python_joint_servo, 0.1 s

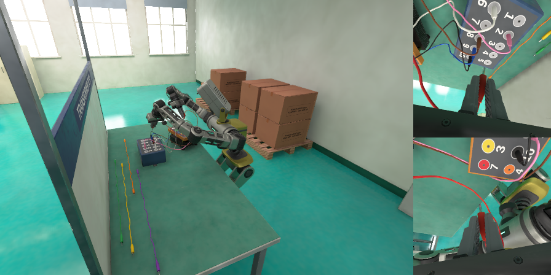R joints 130 61 -89 105 151 -102 -68, 286 -185 292, -27 47 -84, -77 -63 -11, 10. L joints 105 -5 -62 48 94 -88 -22, 525 -125 276, 16 -53 -83, 98 20 6, 11. Torso joints 270. Base. Camera 734 1214 858, -37 -81 -46, -91 41 2
right.servo_j([2.261, 1.057, -1.554, 1.841, 2.637, -1.774, -1.181])
right.gripper.move(0.010)
left.servo_j([1.837, -0.083, -1.082, 0.843, 1.634, -1.530, -0.387])
left.gripper.move(0.011)
torso.move(0.270)
base.move(0.000, 0.000, 0.000)

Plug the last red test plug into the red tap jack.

right.servo_j([2.132, 1.125, -1.609, 1.933, 2.631, -1.713, -1.233])
right.gripper.move(0.000)
left.servo_j([1.691, -0.034, -1.110, 0.959, 1.614, -1.451, -0.372])
left.gripper.move(0.000)
